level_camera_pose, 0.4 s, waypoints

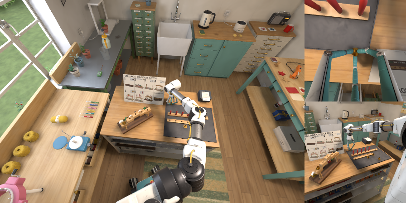R 204 1134 737, 0 100 0, -85 0 53, 14, tips 0 -13 199, 11 7 199, -12 7 200. Base. Camera 1174, 0 83 56, 100 0 0
R551783434500600500415500553014t500500500i500500500m500500500 B500500500

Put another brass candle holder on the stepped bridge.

R551781434500600500415500553001t500505498i492495497m507496498
